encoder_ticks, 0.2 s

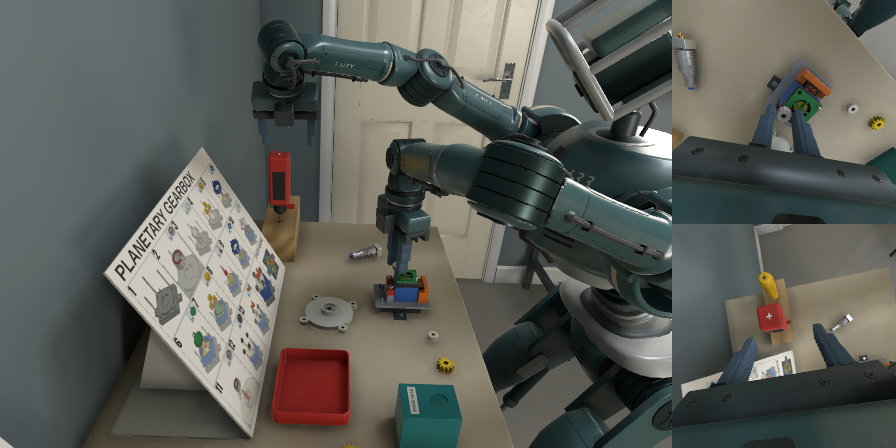R joints 121 -4 -126 29 -71 115 -67, 577 -170 276, -4 -50 -87, -100 7 1, 74. L joints 115 10 -107 102 -67 74 103, 377 -24 83, 0 0 -100, -31 95 0, 23. Torso joints 314. Base. Camera 577 743 576, -9 -88 -47, -100 9 3
3422,2001,615,2382,1240,3356,1285,74,3361,2162,830,3205,1285,2889,3218,23,314,0,0,2048

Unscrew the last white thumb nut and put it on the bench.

3422,2000,615,2379,1240,3358,1283,74,3334,2168,859,3206,1256,2919,2903,23,313,0,0,2048
